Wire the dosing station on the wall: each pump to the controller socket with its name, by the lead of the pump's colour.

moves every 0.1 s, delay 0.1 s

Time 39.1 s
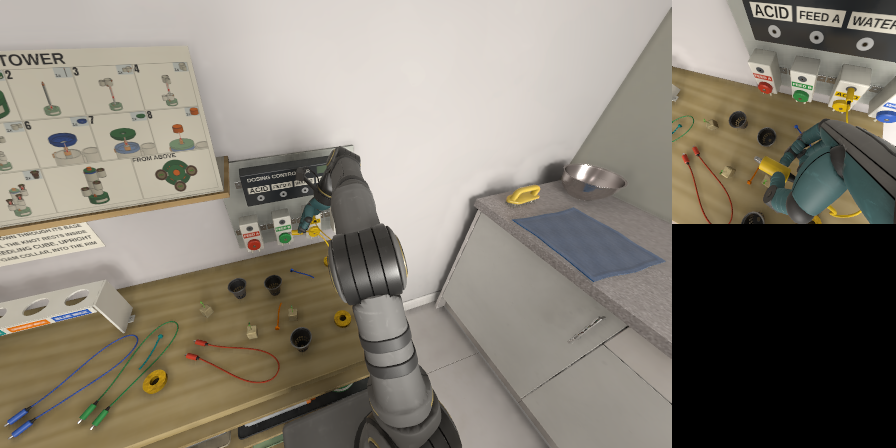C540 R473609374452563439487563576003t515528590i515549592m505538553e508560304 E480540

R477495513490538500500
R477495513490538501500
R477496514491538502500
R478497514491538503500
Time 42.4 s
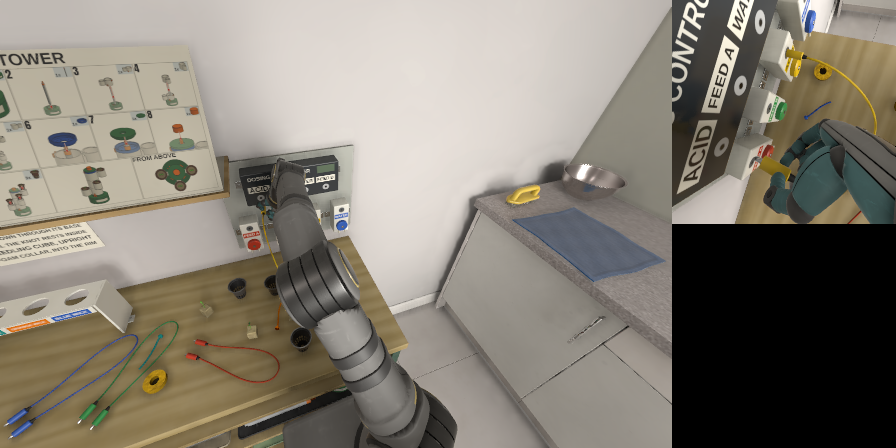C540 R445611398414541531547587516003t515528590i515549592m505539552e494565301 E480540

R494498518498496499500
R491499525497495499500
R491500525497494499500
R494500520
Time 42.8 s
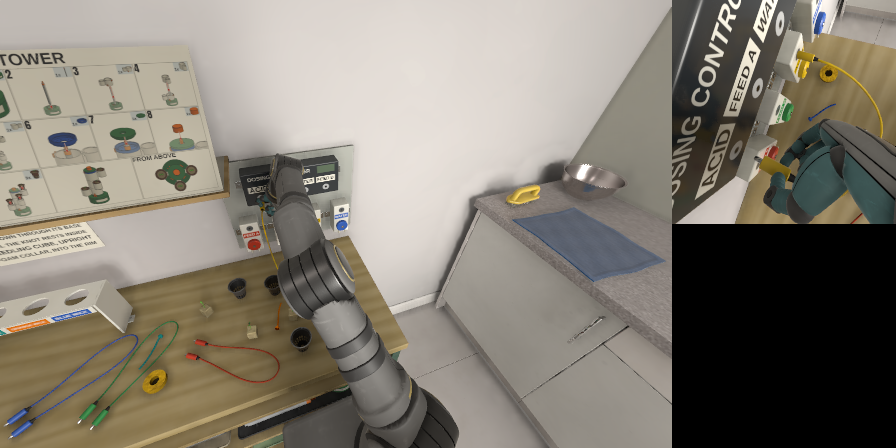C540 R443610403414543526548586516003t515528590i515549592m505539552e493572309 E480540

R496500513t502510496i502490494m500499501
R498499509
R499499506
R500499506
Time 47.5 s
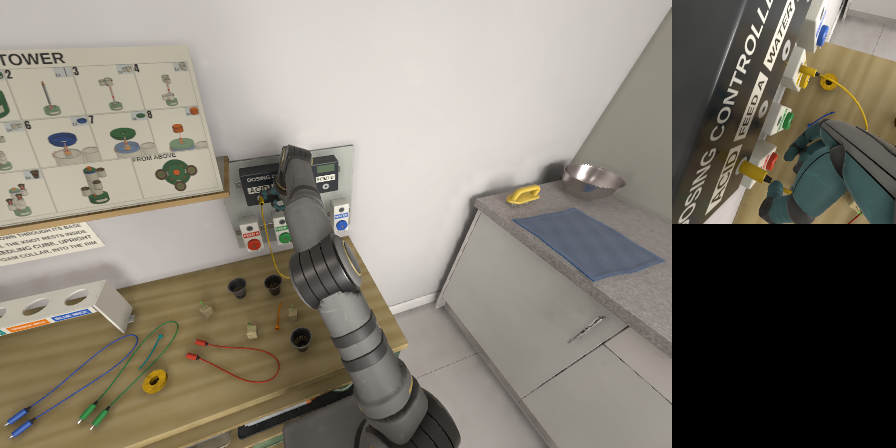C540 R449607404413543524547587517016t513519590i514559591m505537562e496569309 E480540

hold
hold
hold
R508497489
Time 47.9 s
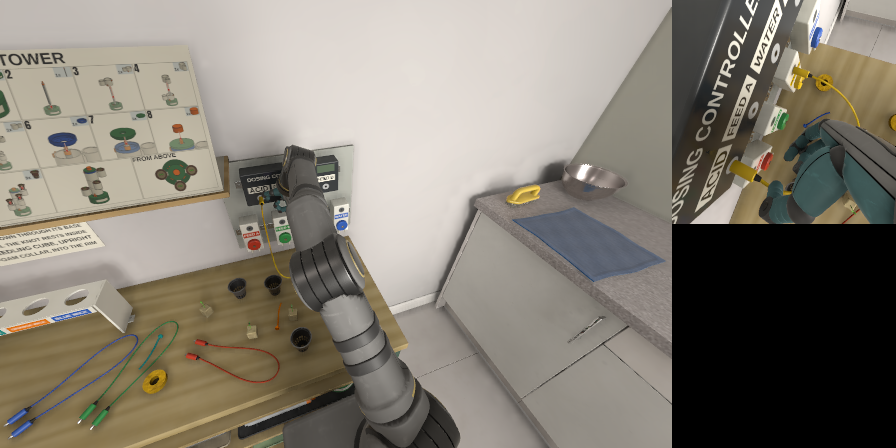C540 R451606403413543524547586517016t513519590i514559591m505537562e497568308 E480540

R515496476500499500500e505480474
R518497460503496497500e511469459
R516502449506491493500
R505510447510485488500
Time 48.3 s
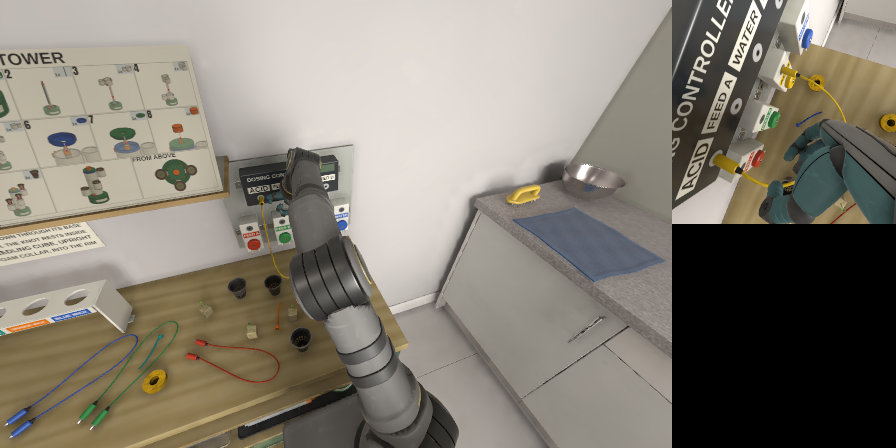C540 R455605393413544523549585520016t513519590i514559591m505537562e499560298 E480540

R493518449514479484500
R484523454516476481500
R479525456517475480500
R477526456518474480500
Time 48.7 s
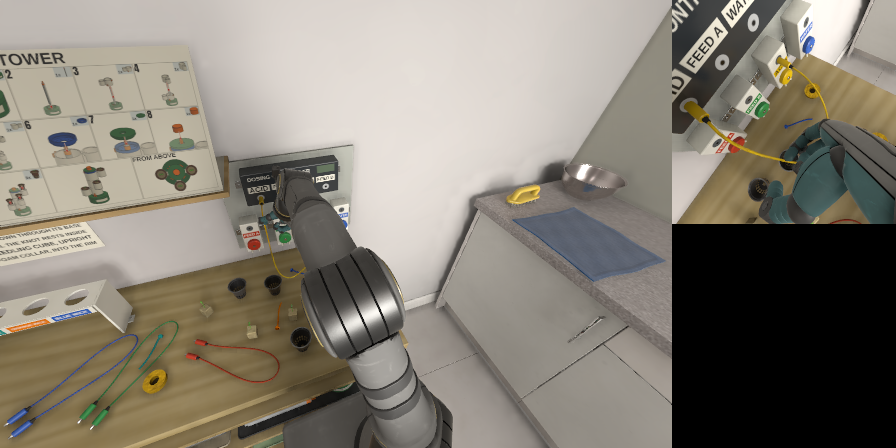C540 R452612378419557511555570545016t513519590i514559591m505537562e504554286 E480540

R475527456519474481500
R474528456519473483500
R473528457520472486500
R472529457520472488500
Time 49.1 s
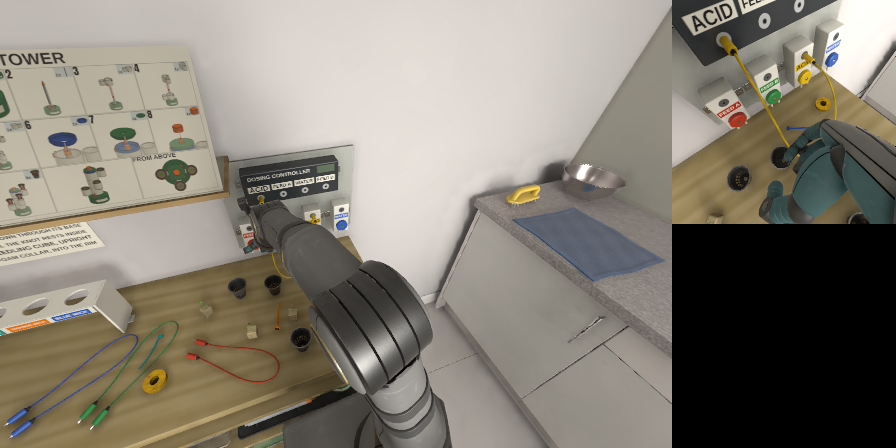C540 R444621364429571503550547573016t513519590i514559591m505537562e507552280 E480540

R470530458520471490500
R469532458520470493500
R468533459520469495500
R467534460519468497500
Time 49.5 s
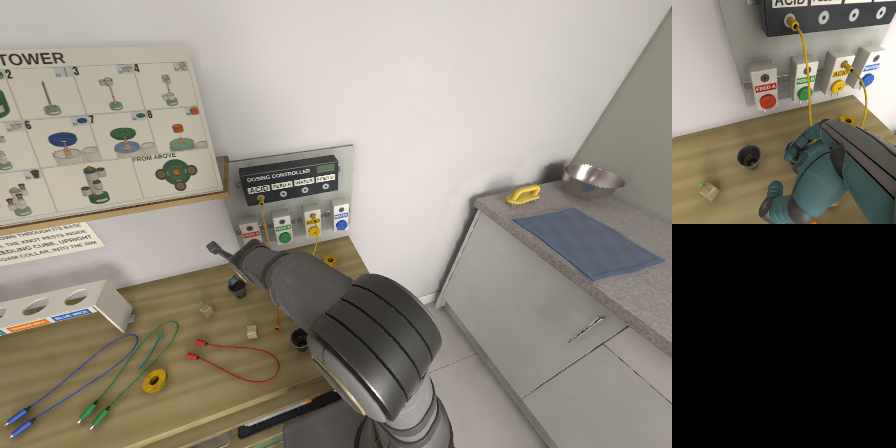C540 R435631351436577498527525593016t513519590i514559591m505537562e506552276 E480540

R466534461517468498500
R464536463515467500500
R462537466514466501500
R461538468512465503500
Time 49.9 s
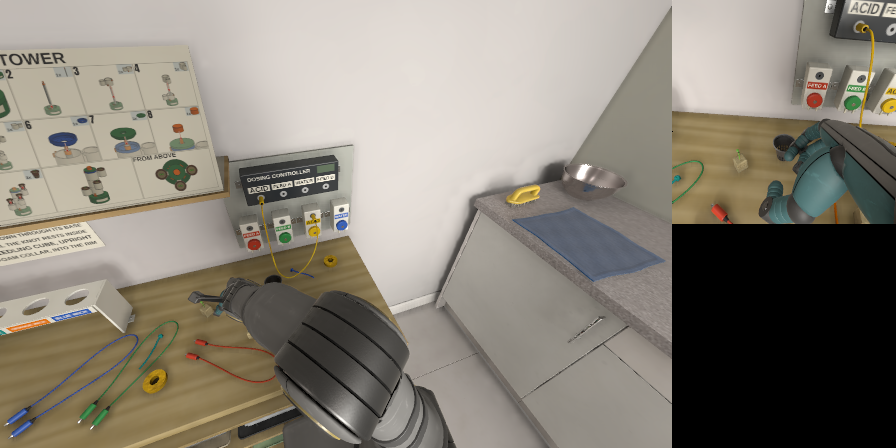C540 R424642339439579490493507600016t513519590i514559591m505537562e499555275 E480540

R459538470509465504500
R457538473506464504500
R456539475503463504500e464531531
R454539479500463503500
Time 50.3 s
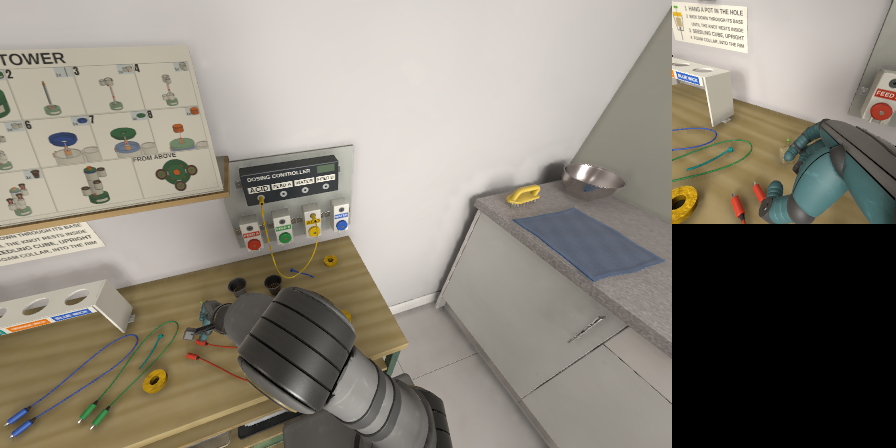C540 R410654329444579475456497590016t513519590i514559591m505537562e488562282 E480540

R454540481498463502500
R453539485496464501500
R455537488496465500500e469554535
R461531491496470500500
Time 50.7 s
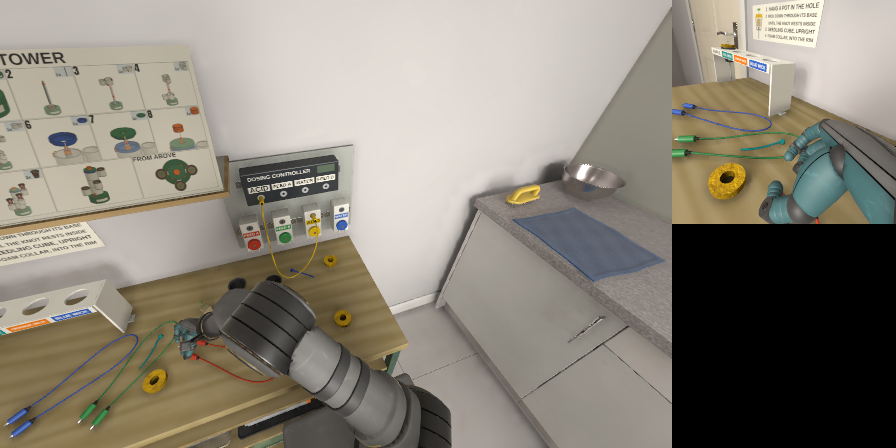C540 R396666322457577453425498566016t513519590i514559591m505537562e478576293 E480540

R470525494497476499500
R481516496498485499500
R491508499
hold
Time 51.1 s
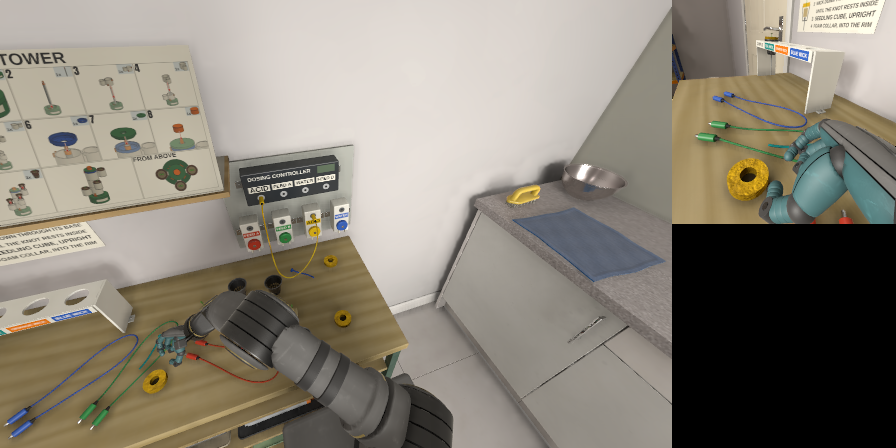C540 R389673320469576443412501548016t513519590i514559591m505537562e472587297 E480540

hold
hold
hold
B500503500
B500511499
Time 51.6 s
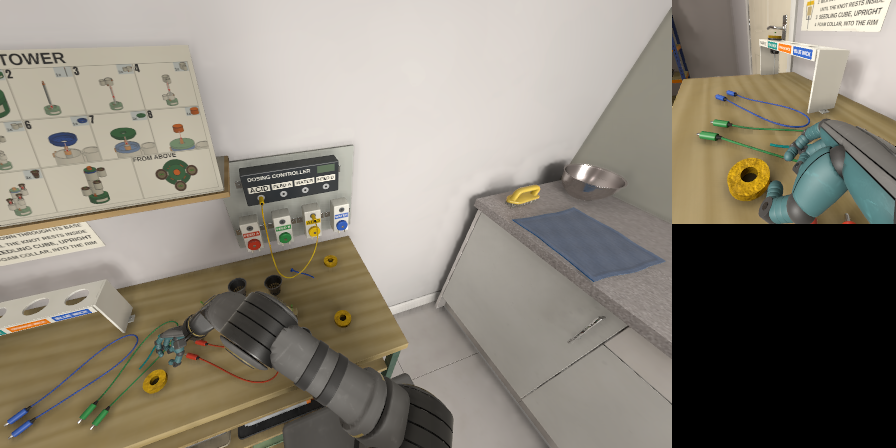C540 R388673320469576443412501548016t513519590i514559591m505537562e472588298 E480540

B499522499
B499534498
B499545497
B499554497
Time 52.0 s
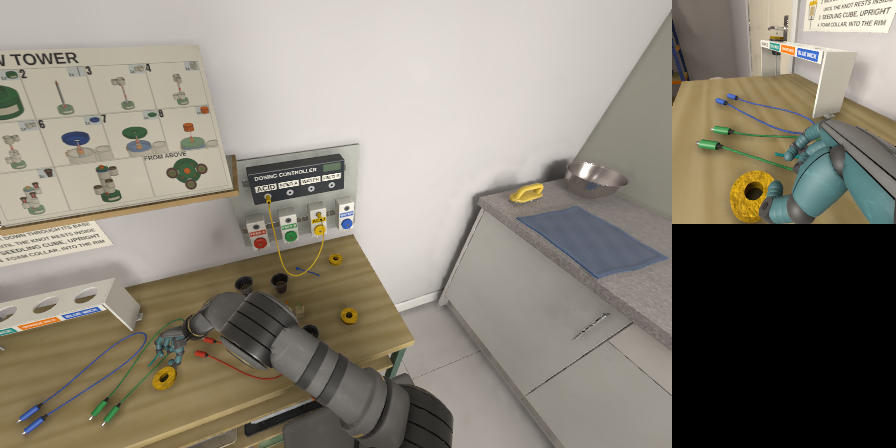C540 R388673320469576443412500548016t513519590i514559591m505537562e469588297 E480540

B499561497
B499565496
B499567495
B499567496
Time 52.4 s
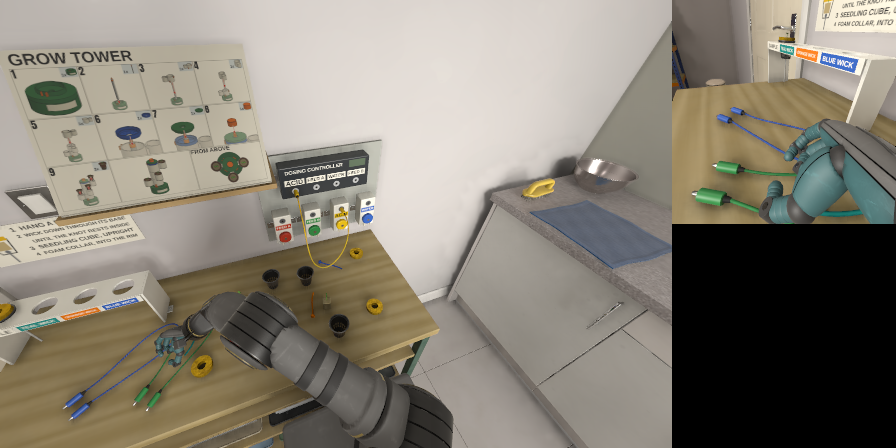C540 R388673320469576443412501548016t513519590i514559591m505537562e469588297 E480540

B499564496
B499559497
B499552497
B499544497
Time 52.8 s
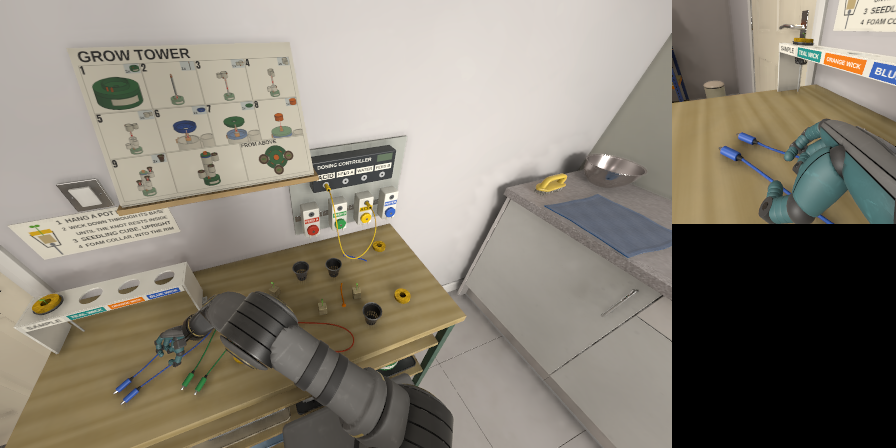C540 R389673320469576443412501548016t513519590i514559591m505537562e470588297 E480540

B499533498
B500522499
hold
hold
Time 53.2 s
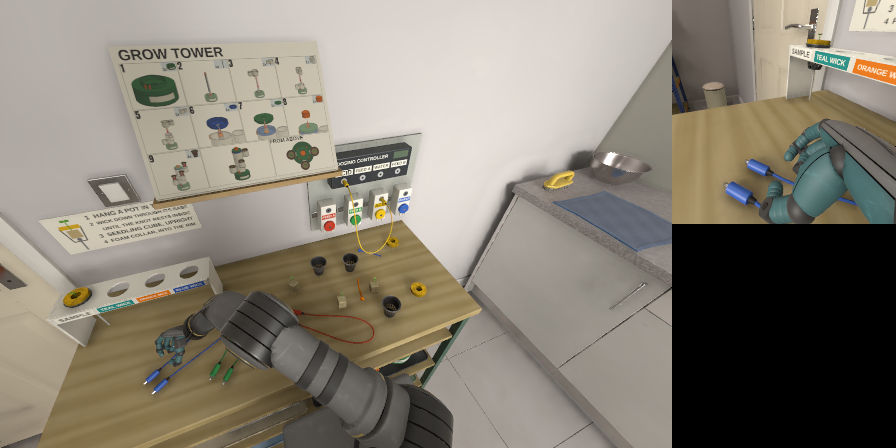C540 R389673320469576443412501548016t513519590i514559591m505537562e473588298 E480540

hold
hold
hold
hold
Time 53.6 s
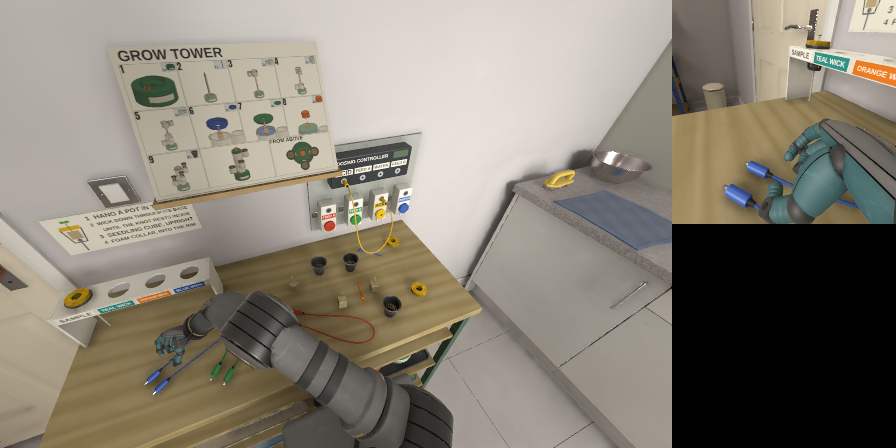C540 R388673320469576443412501548016t513519590i514559591m505537562e472588298 E480540

hold
R501507490500499500500t501502500i500498500
R502516480500497501500
R502523472t501507498i501493498m500500498
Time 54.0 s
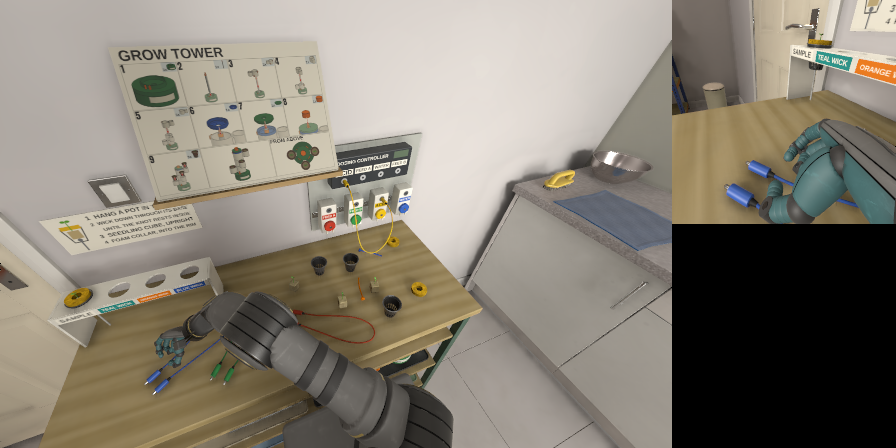C540 R388675317470576442412500547014t514521590i514558591m505537562e472588297 E480540

R502526473499497501500t500501500i500498500m500499500
R501526479t500505498i501495498m500500499
R500524487t500498501i500503501m500500501
R499517493500499500500
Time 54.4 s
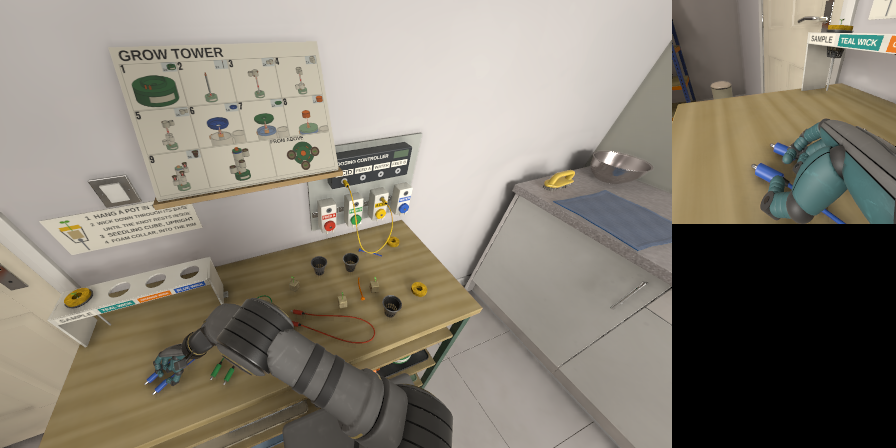C540 R389683310471575441411500545008t514525589i515554590m505537561e470592297 E480540

hold
hold
hold
Ri499500500m500500501
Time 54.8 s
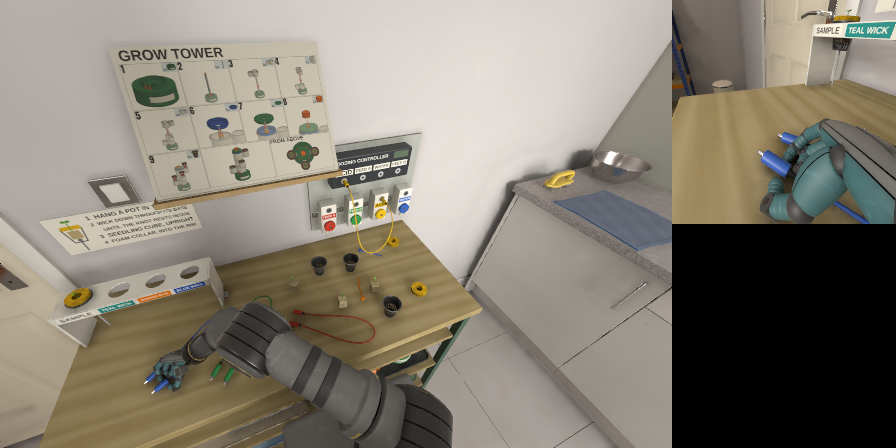C540 R388685309471576441410500544012t514522590i515557591m505537561e469594297 E480540

hold
hold
hold
Ri500500501m499500501
R500500501500501500500t500502500i500498500
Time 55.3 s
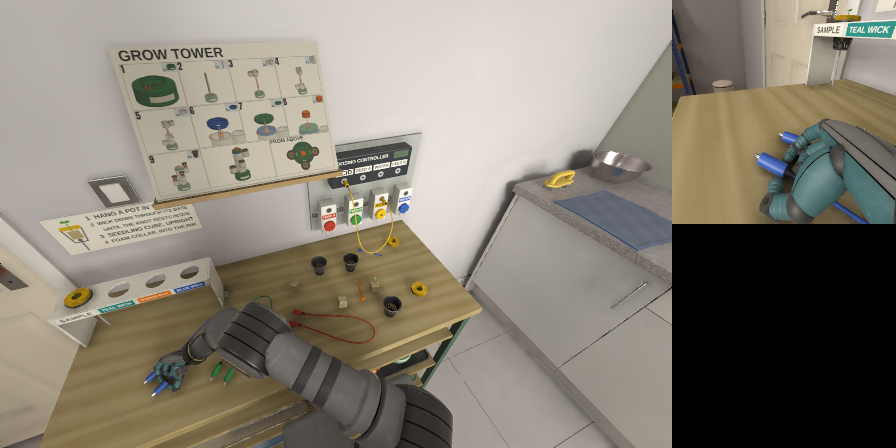C540 R388685309471576441410500544012t515522590i514557591m505537562e469594297 E480540

R498499501500508500500t500505500i500495500
R495499502500515500500
R496498502500515500500i501495500m501500500
Ri501495500
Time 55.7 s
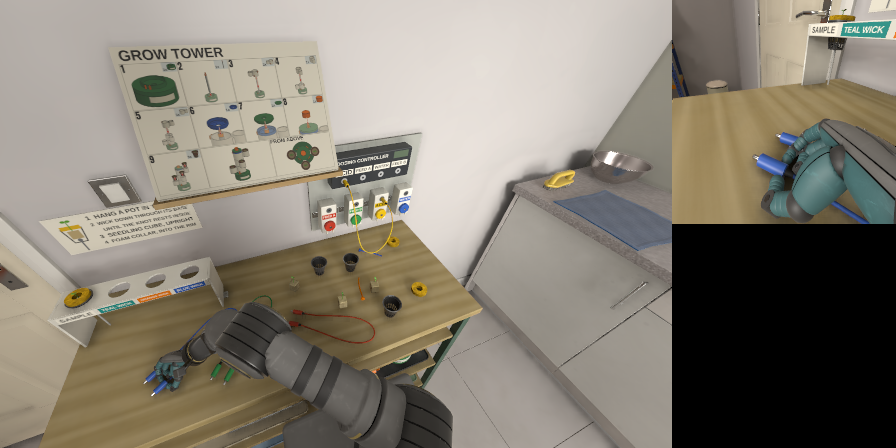C540 R387685310466576444415500552006t515526590i515553592m505536563e469592296 E480540

Rt500501500i501495500
Rt500498500i500499500
Rt500503498i500496498m500500499
Rt501509496i501492495m500500497
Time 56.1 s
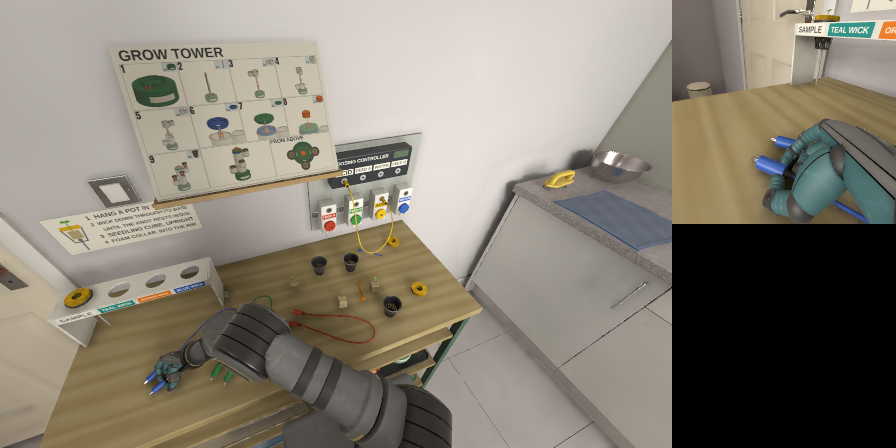C540 R387685310463576446418500557005t514525591i515550592m506536563e469592295 E480540

Rt501511495i502490494
Ri502490495m500500497
Rt501510496m500500497
hold
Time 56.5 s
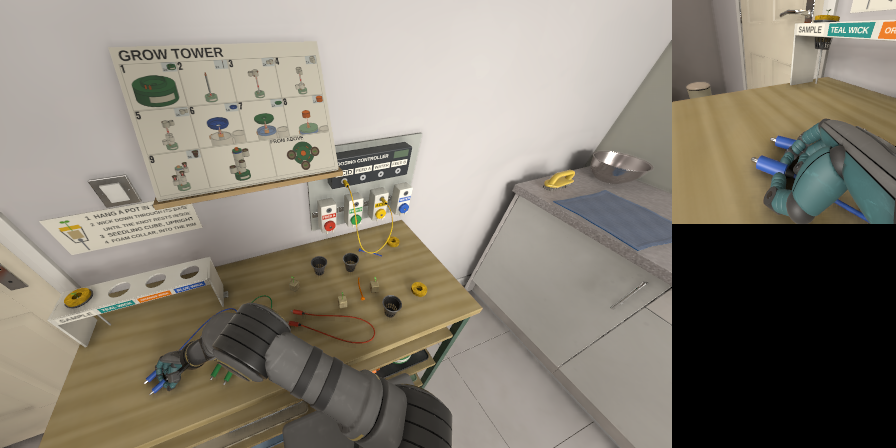C540 R387685310463576446418500557002t514527590i516549591m506536559e469592295 E480540

Rm500500497
hold
R501498500t502512494i502488493m500500497
R501488500499500501500t503517491i503484490
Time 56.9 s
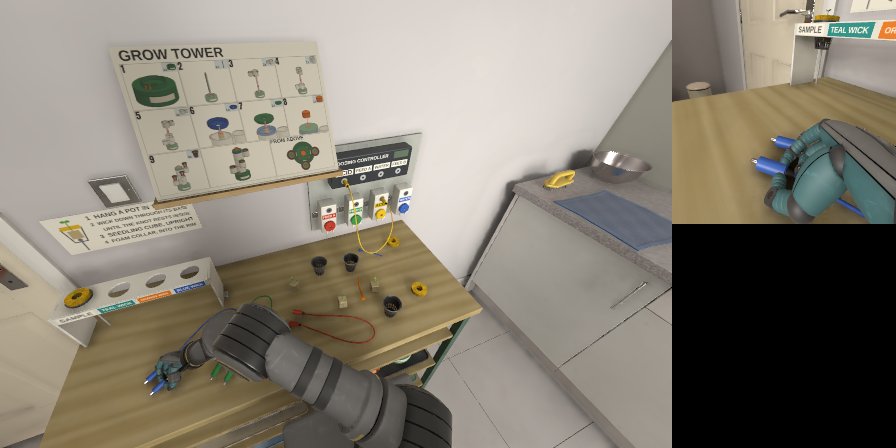C540 R387685310463576446418500557002t514528590i516549591m506537556e469591295 E480540

R501476500499501502500i503484489m500500498
R503461500498502503500i503483489m500501498
R504449500496504505500t503518490e516465492
R505439499495506508500e520460490
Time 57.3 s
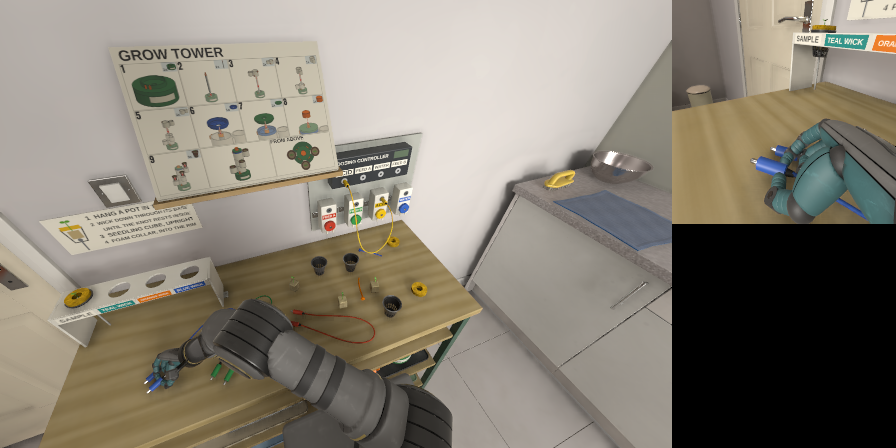C540 R387678310460574446419499558002t514528590i515548591m506537553e472585294 E480540

R505432499493508510500e524458489
R504428499492510512500e528458488
R503426499492511512500e530460487
R500426498492512512500
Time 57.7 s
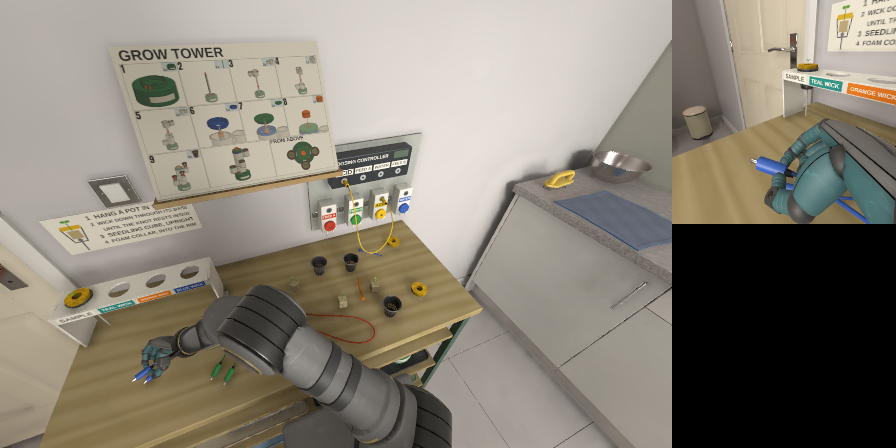C540 R388657310448566445425495565002t514528590i515548592m506538553e480572291 E480540

R497425498493512511500
R494426498493512510500
R492426498494512509500
R490427497494512508500
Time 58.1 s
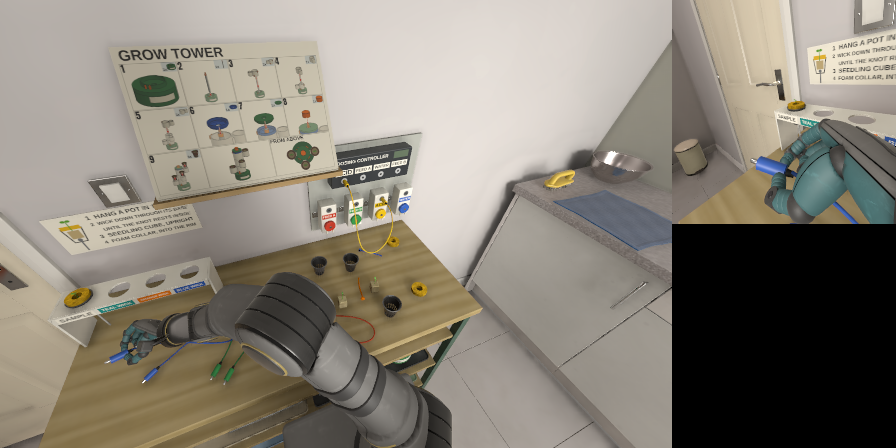C540 R386634309434555448434492575002t514528590i515548592m506538553e490562286 E480540

R488426497494512508500
R486426498494512508500
R485427498494512507500
R484427498495511507500
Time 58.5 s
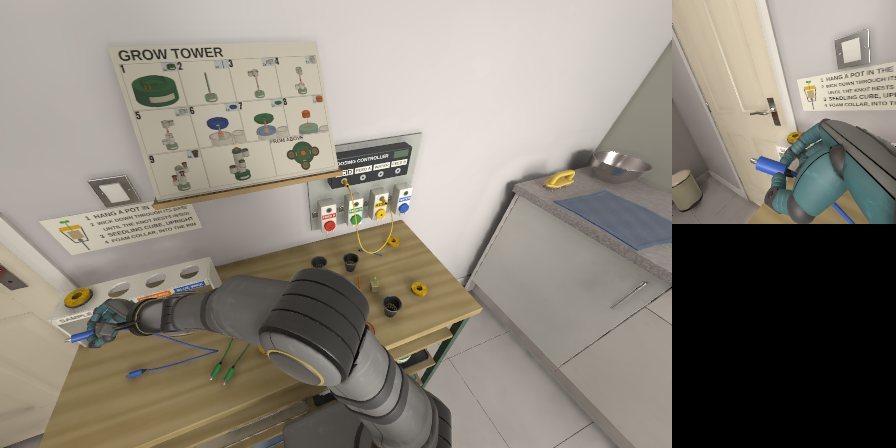C540 R381611308424546454445492583002t514528590i515548592m506538553e497556282 E480540

R483427498495511507500
R483427498495511508500
R483427499495510508500
R484427498495510508500
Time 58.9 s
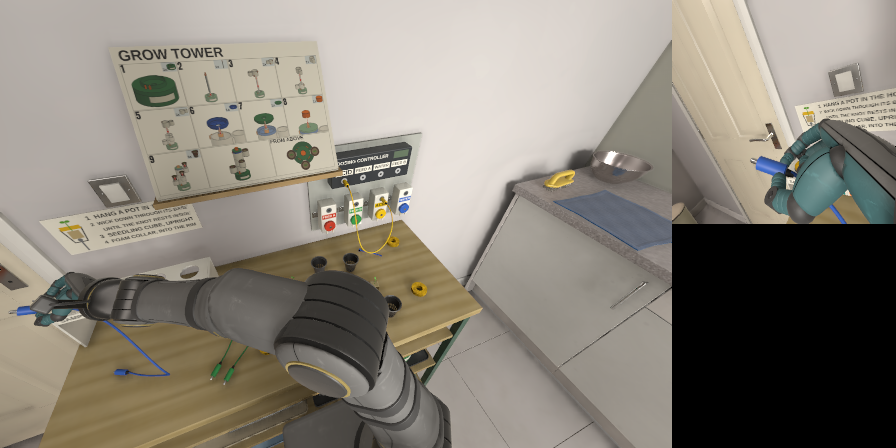C540 R375588308416537462456493590002t514528590i515548592m506538553e500555279 E480540

R485426499495509508500
R486426499495509509500
R488426499496509509500
R490426499496508509500e486507496
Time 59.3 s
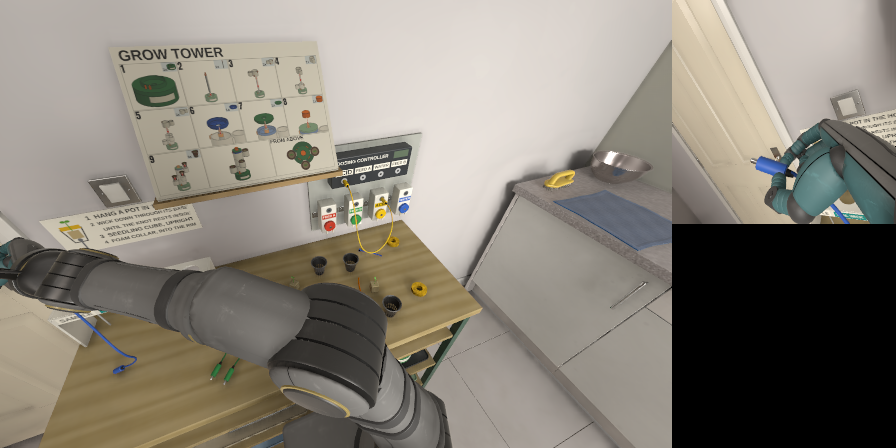C540 R370565307409528469466495594002t514528590i515548592m506538553e497556276 E480540

R492426499497507509500e484509501
R494429500497506508500e481511506
R496434501498505507500
R498445502
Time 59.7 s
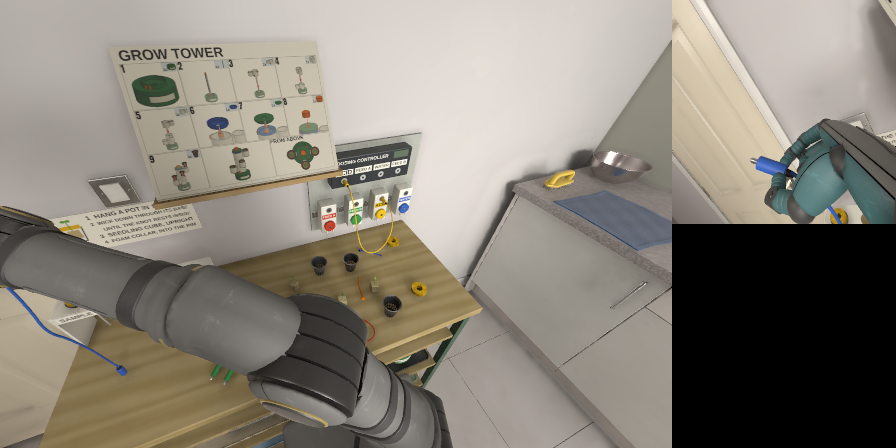C540 R367543307405519475474496596002t514528590i515548592m506538553e492559277 E480540

R500457502499502503500
R501472502
hold
hold
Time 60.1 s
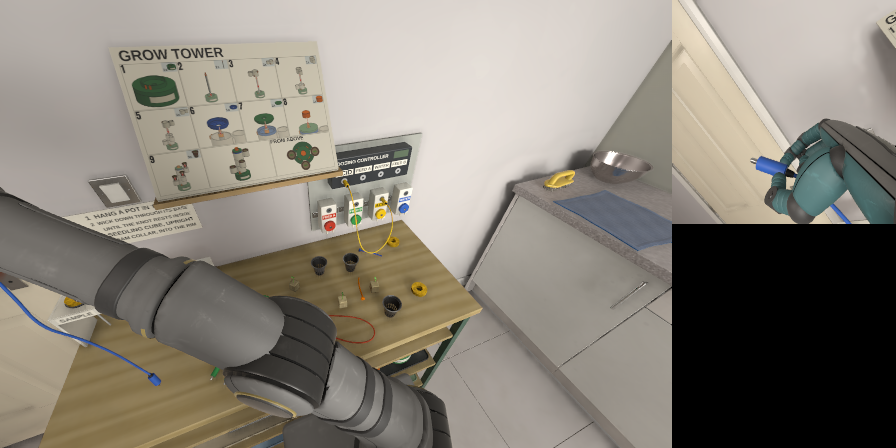C540 R366530307404516477476496597002t514528590i515548592m506538553e486563279 E480540

hold
hold
hold
hold
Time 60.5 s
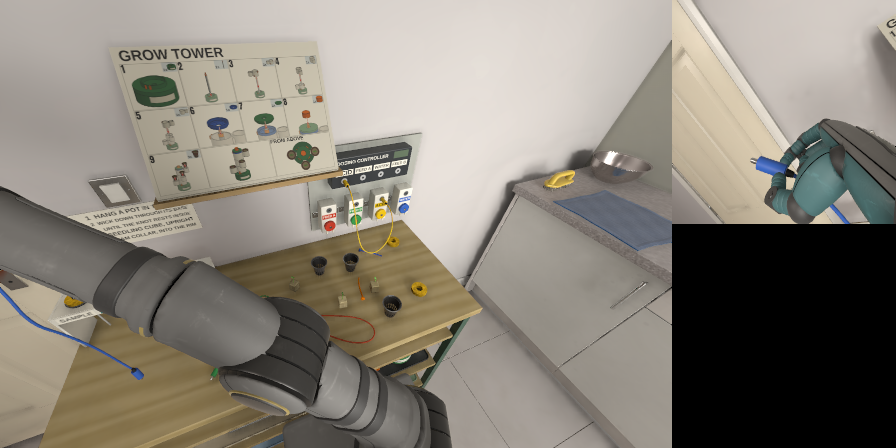C540 R366529307404516477476496597002t514528590i515548592m506538553e486563279 E480540

hold
hold
R502499502
hold
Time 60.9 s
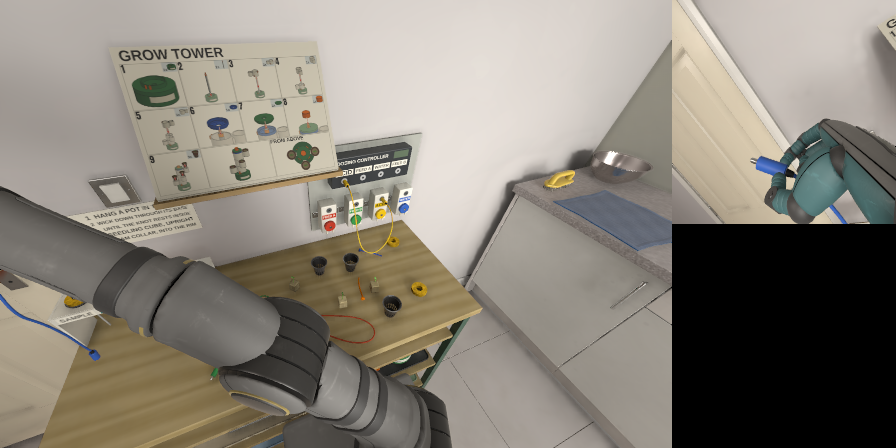C540 R366529307404516477476496597002t514528590i515548592m506538553e486563279 E480540

hold
hold
hold
hold
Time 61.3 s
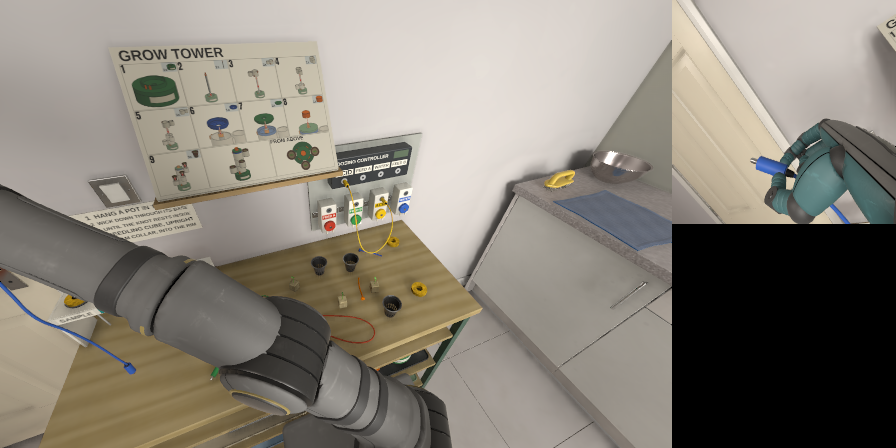C540 R367529307404516477476496597002t514528590i515548592m506538553e486563279 E480540

hold
hold
hold
hold
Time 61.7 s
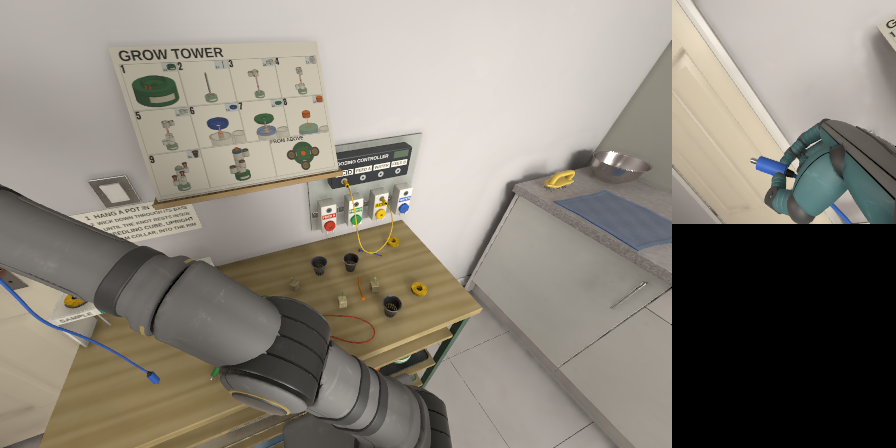C540 R367529307404516477476496597002t514528590i515548592m506538553e486563279 E480540

hold
hold
hold
hold
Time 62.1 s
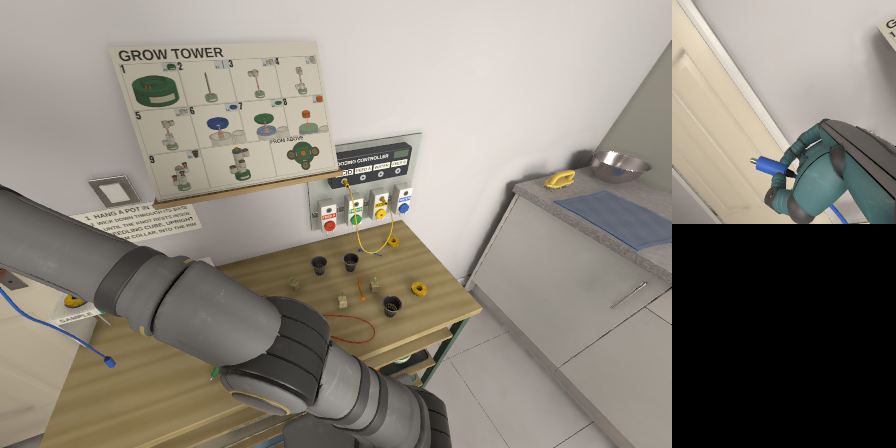C540 R367529307404516477476496597002t514528590i515548592m506538553e486563279 E480540

hold
hold
hold
hold
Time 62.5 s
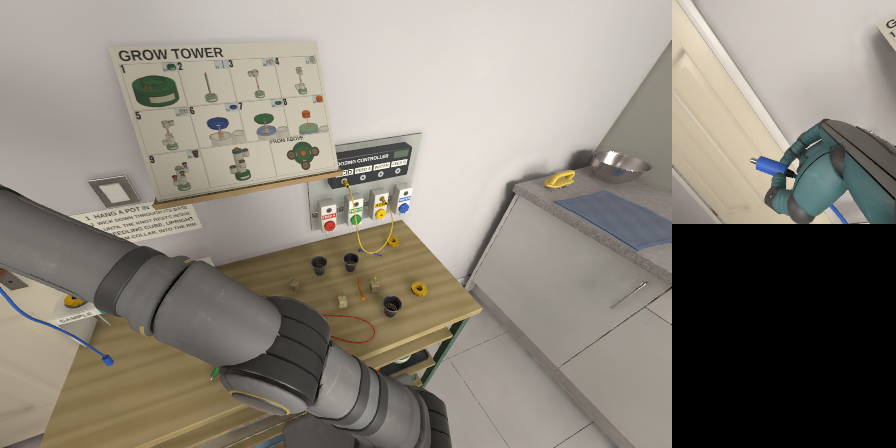C540 R367529307404516477476496597002t514528590i515548592m506538553e486563279 E480540

hold
hold
hold
hold
